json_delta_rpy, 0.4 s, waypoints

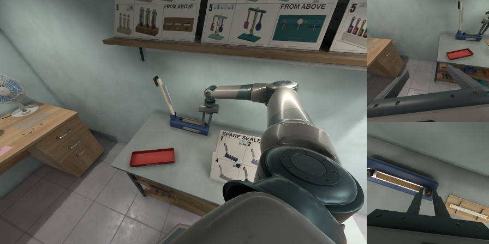R 558 -578 99, 0 1 -100, -70 -71 0, 32. L 535 384 343, 57 -52 -64, -62 -78 9, 128. Base. Head -36 43. Camera 121 -49 734, 59 -43 -68, -59 -81 0

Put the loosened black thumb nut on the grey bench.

{"right": {"position": {"x": 0.2, "y": -0.3, "z": -0.7}, "rotation": {"roll": -0.6, "pitch": -0.1, "yaw": -61.4}}, "left": {"position": {"x": -0.1, "y": -0.4, "z": 0.2}}, "base": {"forward": -0.1, "left": -0.2, "turn_left": 0.1}}
